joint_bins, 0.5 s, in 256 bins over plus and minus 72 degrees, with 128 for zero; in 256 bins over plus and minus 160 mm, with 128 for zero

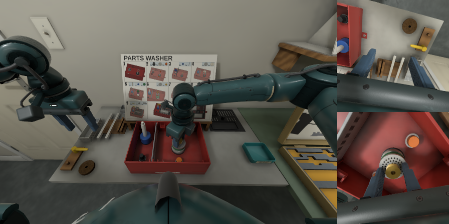R joints 97 24 -100 112 93 -81 -147, 372 -43 92, 0 0 -100, 81 -58 0, 36. L joints 118 69 -102 126 -74 95 -124, 348 273 204, 0 0 -100, 1 100 0, 67. Torso joints 364. Base. Head 0 42. Camera 113 0 478, 74 0 -67, 0 -100 0

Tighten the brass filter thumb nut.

128 128 128 128 128 128 128 0 128 128 128 128 128 128 128 154 128 128 128 128 128 128
